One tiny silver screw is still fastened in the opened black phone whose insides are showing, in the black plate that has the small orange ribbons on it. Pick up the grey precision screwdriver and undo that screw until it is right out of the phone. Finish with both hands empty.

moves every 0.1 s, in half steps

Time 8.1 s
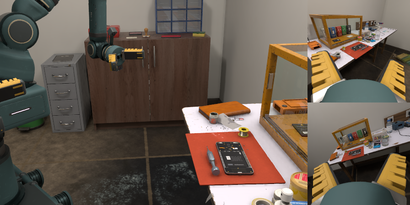C523 R432552375599507509508519402087e357470354 L477562493569507428428513432087e441474527

R500500500500500500460 L500500500500500500460
R505504509504500500460 L509502496505502502460
R516510520513500501460 L524504491512504504460
R530518533522502500500 L542508482521504505500
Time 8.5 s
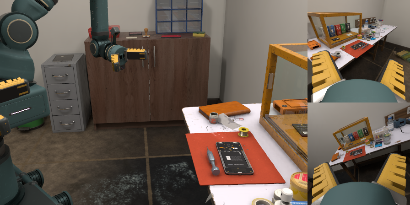C523 R434554377599507509507525403082e359472354 L480563492568512428427516434079e441473526

R539524545530502501500 L559512475531506507460
R544528552535502502460 L567514468536508510460
R546530553537502501480 L570516465538508509472
R546528553537504501500 L569520463537508507500
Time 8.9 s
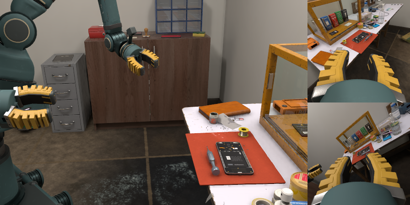C523 R443560388599505509505548413032e371481352 L494566485562534430422527444031e441468518

R546528553535502502500 L570520460537508507500
R547528555535502502500 L569522452537506507500
R547528550535502502500 L568524448537506507500
R550526552537502501500 L567526440537506507500
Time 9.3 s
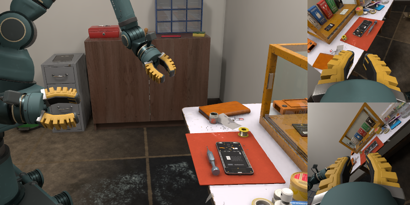C523 R454566399600504509503569428032e383492353 L509571475556555438417536457022e445467511

R550526552535502502500 L567526434536506505500
R549526550535500502500 L562528427536506505500
R551524549537500501500 L560528417538506505500
R554524546537502501500 L553530409536506505500
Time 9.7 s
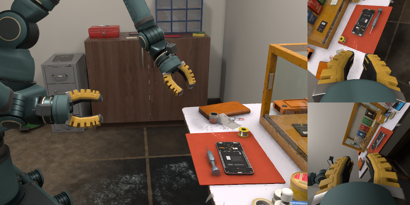C523 R464571410600503509502586449032e392504355 L523577459551572453414542471022e453471501

R553524544535502502500 L541530407533506507500
R556524545535500502500 L533530402530506506500
R558522544535500502500 L525530398530504506500
R560520539535500502500 L514530398527504504500
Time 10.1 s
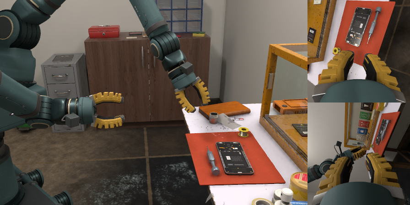C523 R477576419600502508501596473032e399517358 L529583438546583468411543484022e460476483

R561516536535500502500 L504530398526506505500
R558514529532500500500 L496528407521506505500
R553510520528500500500 L493524421517504504500
R540506510522500500500 L492518441511502502500
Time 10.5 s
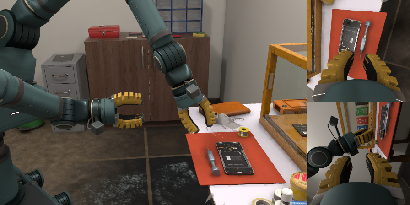C523 R489578425600500508500600495032e404528362 L529589419542588478409541493022e463482464

R528502506515500501500 L492512458507502502500
R516500502 L493508477504502500500
L496504491
R502500499500500500500
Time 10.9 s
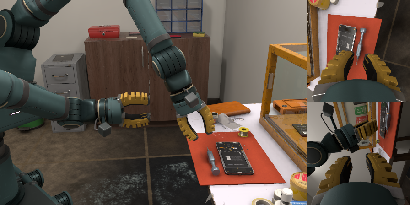C523 R491579426600500508500600500032e405530363 L528590415541589480409541496022e463484459

R500500500
Le498500494
L506506498504498505500
L512512491509498512500
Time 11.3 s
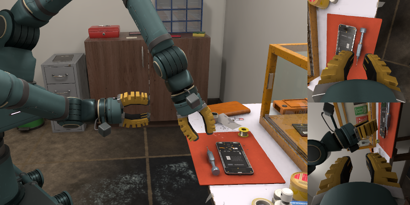C523 R491578426600500508500600500032e405530363 L528591414539590482408539496022e463485458

L521522488512500519500
L526532484514500525500
L525538482517500528500
L520542484517500528500
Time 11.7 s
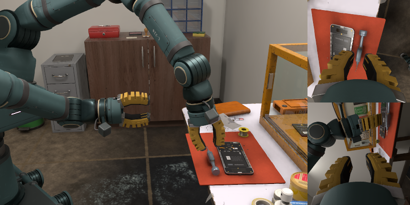C523 R491579426600500508500600500032e405530363 L533598411522597493402522499022e471499461

L512544491514500525500
L505542496512498519500
L501534497509498512500
L501526497504500505500
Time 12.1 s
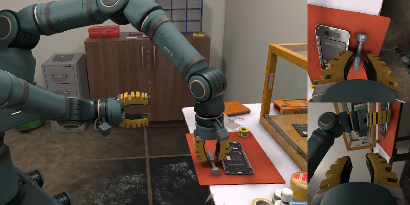C523 R491579426600500508500600500032e405530363 L534606410509600500400509499022e475513457

L502520499
L501516502
L500508500
Re501492502
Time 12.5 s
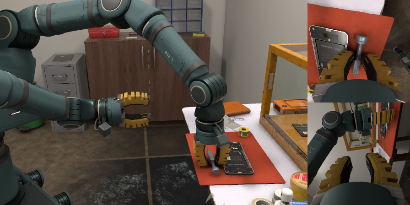C523 R491579426600500508500600500032e405530363 L535609410510600500400510499022e475516456

hold
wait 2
R500500500
L500500500500500500487
hold
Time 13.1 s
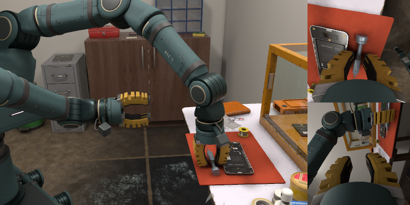C523 R491579426600500508500600500032e405529364 L535608410510600500400510499022e475516456

hold
hold
hold
hold
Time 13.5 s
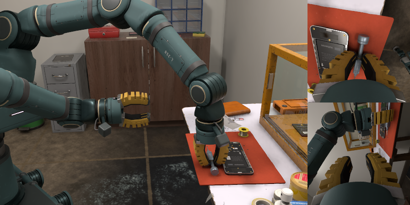C523 R491579426600500508500600500032e405529364 L535608410510600500400510499013e475516456

R503500501 L500498500
R515502499 L500486500501500502496
R530504499 L498468501500498504500
R544508498 L499448503500496504500
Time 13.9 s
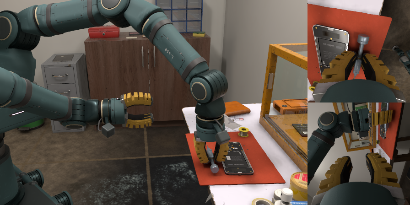C523 R495579426600500508500600500032e406530365 L534605410508600500400508499013e475514457

R552508497500502500500 L496434506500496506500e492456507
R555510498 L491422510500496506500e492448518
R557510497 L488418513498496507500e493450533
R557512497 L486428520498496507500e495458536
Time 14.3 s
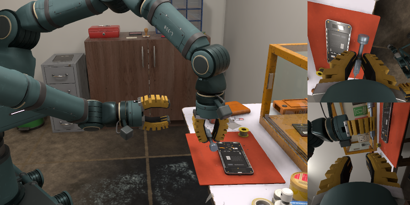C523 R506581425600500507500600500032e409534371 L533590412504600500400504496013e473504461

R558508499 L488446518500496506500
R564506499 L488460513502496506500
R567502502 L491474510
R559500503 L494488507
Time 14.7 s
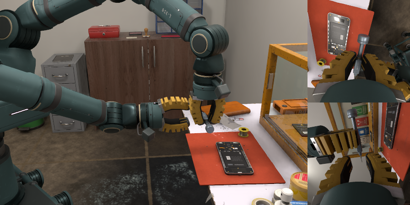C523 R520582425600500507500600500032e413538379 L530581415501600500400501493013e472498466

R549500505 L499496503499500503500
R535500502
R524500501
R511498500
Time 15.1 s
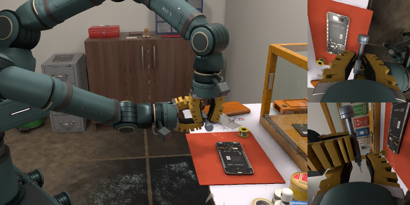C523 R528582426600500507500600500032e415541385 L530580415500600500400500493013e472498466

R503500501
hold
hold
R500500500500502500477
hold
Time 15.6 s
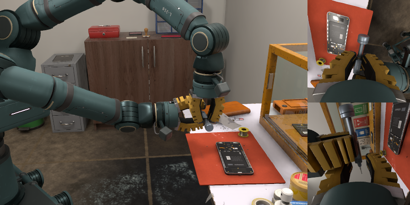C523 R528582426600500507500600500032e415541386 L530580415500600500400500493013e472498466

R500500500500500500500
hold
hold
hold
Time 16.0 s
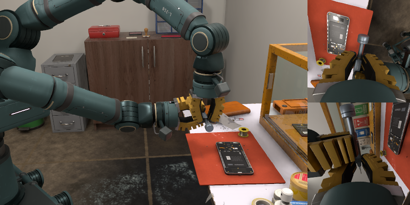C523 R528582426600500507500600500013e415541386 L530580415500600500400500493013e472498466

hold
R500500500500500500497
R500500500500500500504
hold
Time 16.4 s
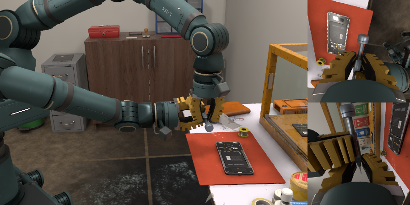C523 R528582426600500507500600500012e415541385 L530580415500600500400500493013e472498466

R500500500500500500506
L500500500500500500514
hold
hold
hold
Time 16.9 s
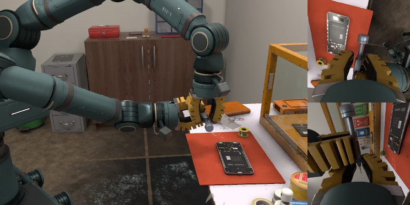C523 R528582426600500507500600500013e415541385 L530580415500600500400500494026e472498466

hold
hold
R500500500496500500500 L500498500
R500500500478500500500 L500492500
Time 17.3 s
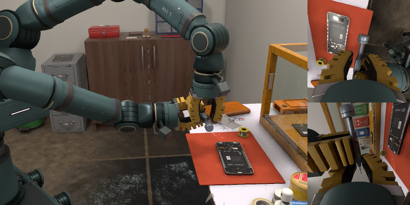C523 R528582426600500507500600497013e415541386 L530580415500600500400500493026e472498466

R502500499456500498500 L499484503
R501498502431500494500 L498474507
R501498502410500494500 L499470513
R500500500400500496500 L500472522
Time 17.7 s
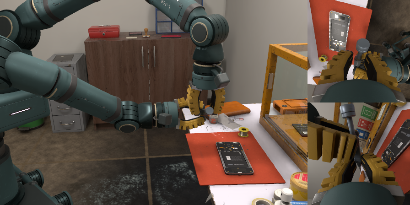C523 R528582426600500507504584446013e417536390 L530575417500600500400500494026e471495468

R500498500397500495500e507474523 L498476529
R500498500399500494500e504492509 L498484533
R500500500405500494500e501500502 L499490530
R500502500417500496500e499502498 L497500527
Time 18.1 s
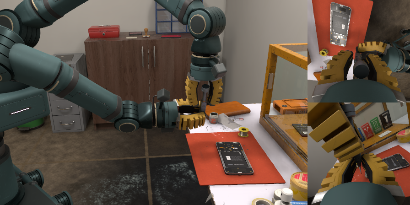C523 R528582426600500507507529404013e418532393 L530572424500600500400500494026e469490472

R500500500437500497500e499500498 L499502520
R500500500456500498500e499502496 L499508513
R500498500473500497500 L500506506
hold
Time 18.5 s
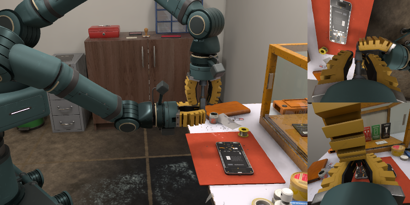C523 R528582426600500507507501400013e418532393 L529573426500600500400500494026e469490474

hold
hold
L500500500500500500474
hold
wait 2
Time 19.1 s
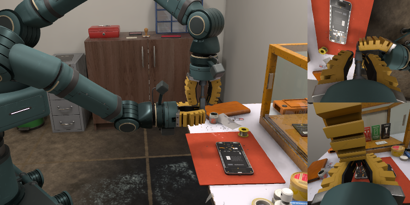C523 R528582426600500507507501400013e418532393 L529573426500600500400500494019e469490474

hold
hold
hold
hold
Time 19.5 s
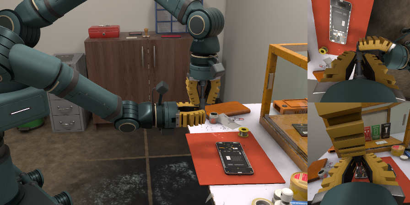C523 R528582426600500507507501400013e418532393 L529573426500600500400500494010e469490475

R500498500500500500534
hold
hold
hold
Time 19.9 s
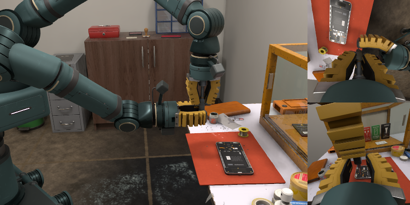C523 R528582426600500507507501400044e418532393 L529573426500600500400500494009e469490474

hold
R500502500
R496502500
R478500500
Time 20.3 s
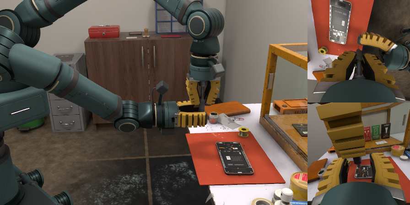C523 R528582426600500507507501400046e418532393 L529573426500600500400500494009e469490474

R456500498 L502500499500506500500
R433500494 L512502498500534500500
R424500493 L524506495500566500500
R428500491 L538516494500592500500
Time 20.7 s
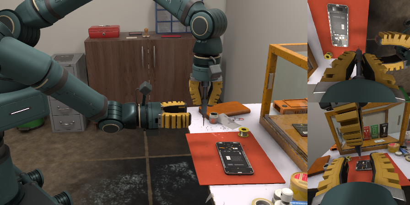C523 R516582425600500507507501400046e415525386 L532573426499600500402499517009e471493475

R441500493 L544522492499604498500
R457502493 L542532492499612498500
R472502494 L534538493500610500500
R486502497 L526544496500610500500e516556485
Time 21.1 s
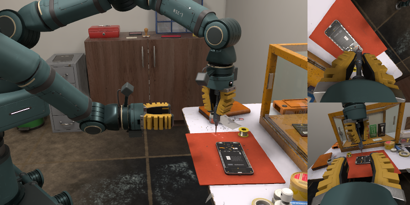C523 R506582423600500507507501400046e413522380 L540580424499600500443500582009e476506473

R496500500 L520546497499612498500
L512540498499614498500
L506534500500610500500
L503522501500590500500
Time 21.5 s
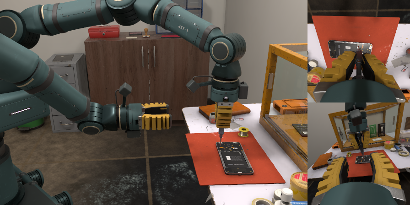C523 R505582423600500507507501400046e413521380 L543588424500600500519500598009e478516472

L500516500500570500500
L499506498499540498500
hold
L500500500
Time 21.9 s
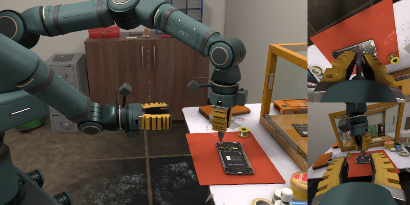C523 R505582423600500507507501400046e413522380 L543590423500600500550500586009e479518473

hold
hold
L501502502
L501504502
hold
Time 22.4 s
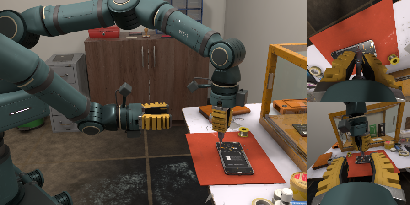C523 R505582423600500507507501400046e413522380 L543591424500600500550500587009e479518473

L500504500
hold
L500502500
L500502500
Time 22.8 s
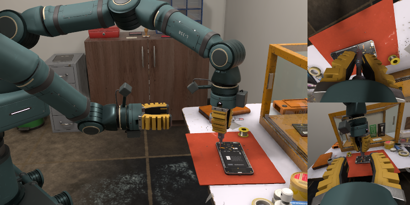C523 R505582423600500507507501400046e413522380 L543591424500600500550500587009e479518473

hold
L500502500
L500500500
hold
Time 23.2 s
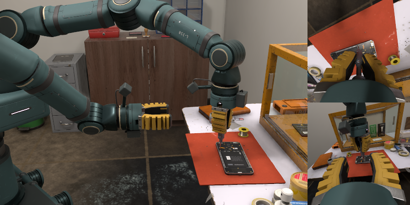C523 R505582423600500507507501400046e413522380 L543591424500600500550500587009e479518473

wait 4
L500502500
L500504500500498500500
L500502500500484500500
L500502500500464500500
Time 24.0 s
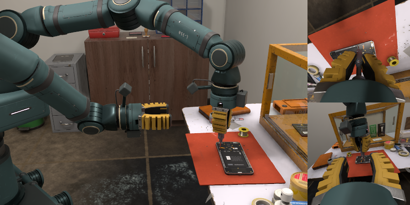C523 R505582423600500507507501400046e413522380 L543592424500600500543500590009e479518473

L500502500501430502500
L500502500501400502500
L499502498500386500500
L499502498500382500500
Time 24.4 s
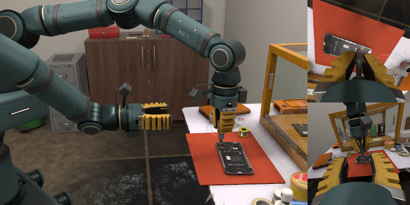C523 R505582423600500507507501400046e413522380 L543592424500600500472500596009e478517471

L499502498500384500500
L500502500500382500500e496486484
L500502500500380500500
L500502500500382500500
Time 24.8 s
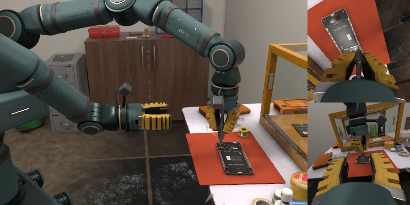C523 R505582423600500507507501400046e413522380 L543592424500600500409500542009e477515469

L500502500500380500500
L500502500500384500500
L500502500500382500500
L502502499500382500500
